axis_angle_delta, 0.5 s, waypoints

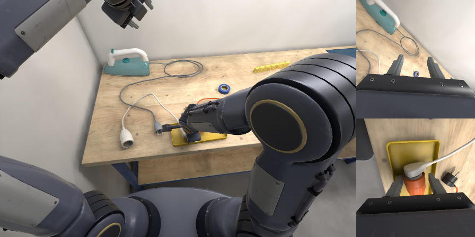R 396 -44 34, 35 -2 -94, 91 24 34, 61. L 552 111 425, 76 -12 -64, 41 -68 61, 56. Camera 45 1 629, 58 0 -82, 1 -100 0

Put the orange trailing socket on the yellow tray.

right position: -0.8 -0.1 2.3; rotation: 0.40 0.82 0.42 0.8
left position: 0.0 0.0 0.0
